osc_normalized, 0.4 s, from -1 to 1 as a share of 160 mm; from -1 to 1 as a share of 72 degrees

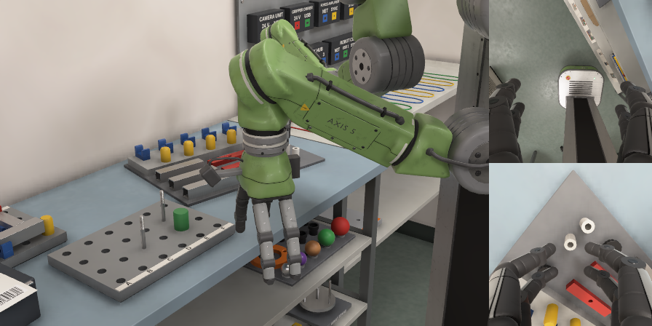R 127 -575 60, 0 1 -100, 39 92 1, 37, tips 18 -26 147, 18 27 147, -18 27 147, -18 -26 146. L 373 109 154, 0 0 -100, 0 -100 0, 126, tips 18 74 147, 18 -74 147, -18 -74 147, -18 74 147. Base. Camera 603 868 606, -24 -90 -38, -96 26 -2

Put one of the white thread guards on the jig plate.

[0.005, 0.004, -0.095, 0.000, 0.000, 0.000, 0.55, 0.000, 0.038, -0.006, 0.000, -0.049, -0.010, 0.000, -0.052, -0.010, 0.000, 0.042, -0.010, 0.000, 0.000, 0.000, 0.000, 0.000, 0.000, -1.00, 0.000, 0.000, 0.000, 0.000, 0.000, 0.000, 0.000, 0.000, 0.000, 0.000, 0.000, 0.000, 0.000, 0.000, 0.000]
